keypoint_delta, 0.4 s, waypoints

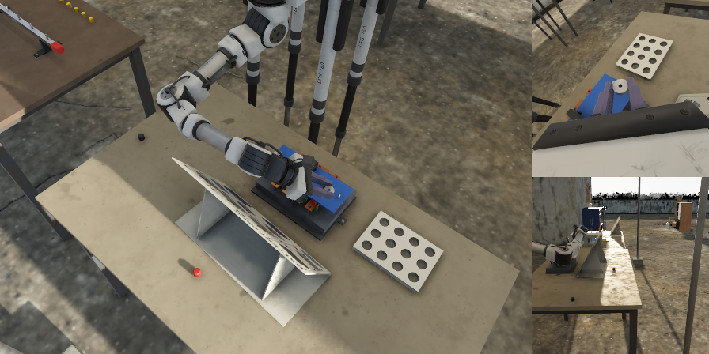R 187 870 592, 84 54 2, 3 0 -100, 25. Base. Camera 1839, 3 81 58, 100 -3 0

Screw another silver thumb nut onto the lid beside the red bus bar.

R558510451434499603459500663
